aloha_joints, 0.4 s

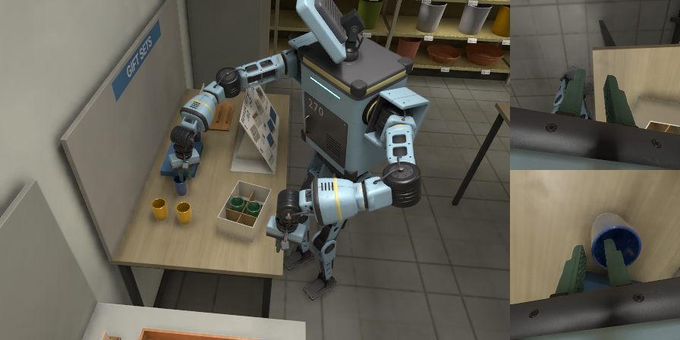R joints 90 18 -103 50 -88 70 -52, 607 -201 77, 5 -1 -100, 99 -10 5, 24. L joints 107 52 -113 90 95 -73 -105, 494 346 157, 0 0 -100, 63 -78 0, 24. Torso joints 510. Base. Camera 964 920 1162, -39 -63 -67, -86 51 2
[1.868, 0.901, -1.973, 1.564, 1.660, -1.277, -1.830, 0.22, 1.578, 0.319, -1.801, 0.869, -1.539, 1.222, -0.903, 0.21, 0.510, 0.000, 0.000, 0.000]

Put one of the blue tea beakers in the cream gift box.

[1.868, 0.901, -1.973, 1.563, 1.660, -1.277, -1.830, 0.22, 1.578, 0.320, -1.801, 0.869, -1.539, 1.222, -0.903, 0.00, 0.511, 0.000, 0.000, 0.000]
